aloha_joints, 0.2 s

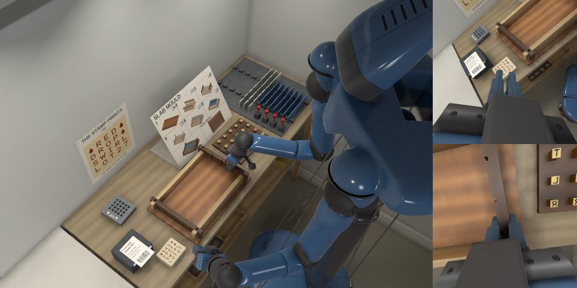R joints 2 -18 119 -7 -90 32, 366 -254 74, 19 -13 -97, -57 -82 0, 18. L joints 26 2 117 52 -102 -97, 489 222 242, 44 -65 -62, -88 -17 -45, 10. Torso joints 806. Base. Camera 436 804 1580, 0 -62 -79, -100 -2 2
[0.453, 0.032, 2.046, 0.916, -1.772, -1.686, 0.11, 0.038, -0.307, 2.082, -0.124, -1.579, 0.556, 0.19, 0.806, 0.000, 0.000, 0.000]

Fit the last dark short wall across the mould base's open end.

[0.454, 0.032, 2.045, 0.917, -1.772, -1.686, 0.11, 0.037, -0.311, 2.047, -0.122, -1.540, 0.556, 0.00, 0.806, 0.000, 0.000, 0.000]
